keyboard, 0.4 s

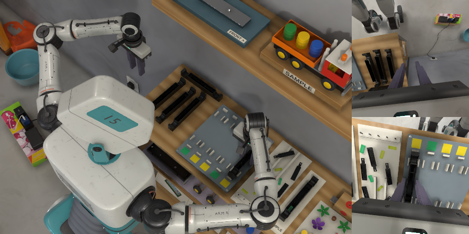R 224 1705 819, 0 100 0, -74 0 67, 34. L -181 1603 1148, 0 100 0, -73 0 69, 36. Base. Camera 1734, -2 86 50, 100 2 0

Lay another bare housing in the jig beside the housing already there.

R> a22 r42 w23
